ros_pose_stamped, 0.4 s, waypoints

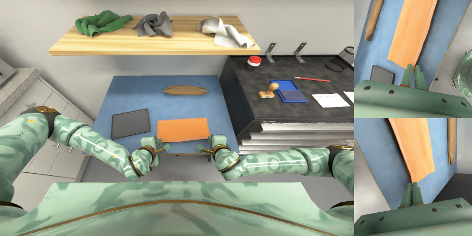R 340 -162 844, 69 1 -72, 72 -1 69, 4. L 325 82 845, 63 -21 -75, -78 -16 -61, 9. Base. Head 0 58. Camera 128 0 1381, 53 0 -85, 0 -100 0
right_pose: {position: {x: 0.3401, y: -0.1618, z: 0.8439}, orientation: {x: 0.656, y: 0.656, z: 0.269, w: 0.259}}
right_gripper: {position: 0.0038}
left_pose: {position: {x: 0.3253, y: 0.0822, z: 0.8448}, orientation: {x: -0.692, y: 0.630, z: -0.322, w: 0.144}}
left_gripper: {position: 0.0089}
base: {forward: 0.0000, left: 0.0000, turn_left: 0.000}
head: {pan: -0.001, tilt: 1.013}

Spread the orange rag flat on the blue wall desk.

right_pose: {position: {x: 0.3281, y: -0.1626, z: 0.8502}, orientation: {x: 0.663, y: 0.665, z: 0.244, w: 0.240}}
right_gripper: {position: 0.0270}
left_pose: {position: {x: 0.3143, y: 0.0838, z: 0.8510}, orientation: {x: -0.697, y: 0.633, z: -0.313, w: 0.124}}
left_gripper: {position: 0.0268}
base: {forward: -0.0001, left: 0.0000, turn_left: 0.000}
